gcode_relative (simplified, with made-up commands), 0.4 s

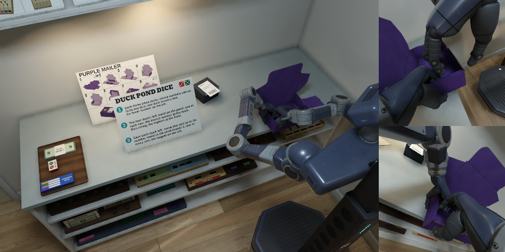R 444 27 89, 16 -2 -99, 98 -13 16, 50, tips 15 14 124, 21 80 126, 4 79 125, -13 80 121, -28 82 109. L 502 38 22, -28 -1 -96, -4 100 0, 10, tips 14 -35 123, 22 -60 125, 4 -60 124, -13 -60 120, -28 -62 109. Base. Camera -343 815 1290, 60 -22 -77, -36 -93 -1

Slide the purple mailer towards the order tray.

T1 G91 G1 X-19.4 Y-54.4 Z25.1 A3.1 B-2.5 C6.4 S50.0
T1 M100 (index) 0.4 -0.8 -1.9
T2 G91 G1 X0.3 Y36.2 Z1.4 A0.0 B-0.8 C-0.8 S9.6
